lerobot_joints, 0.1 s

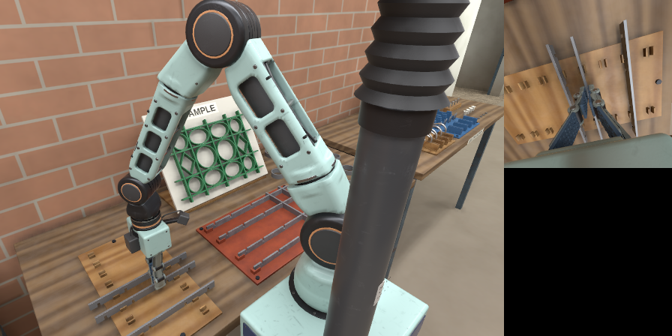R joints -23 29 7 123 -7 28 -54, 382 198 33, 1 1 -100, -100 0 -1, 5. Torso joints 382. Base. Camera -186 391 650, 66 -59 -48, -67 -75 0
{"j1.pos": -23.2, "j2.pos": 29.2, "j3.pos": 7.1, "j4.pos": 122.7, "j5.pos": -7.1, "j6.pos": 27.7, "j7.pos": -54.4, "grip.pos": 3, "t1.pos": 381.9, "forward.pos": 0.0, "left.pos": 0.0, "turn_left.pos": 0.0}

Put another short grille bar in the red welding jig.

{"j1.pos": -23.2, "j2.pos": 29.0, "j3.pos": 7.1, "j4.pos": 122.7, "j5.pos": -7.1, "j6.pos": 28.0, "j7.pos": -54.4, "grip.pos": 0, "t1.pos": 382.0, "forward.pos": 0.0, "left.pos": -0.2, "turn_left.pos": 0.0}
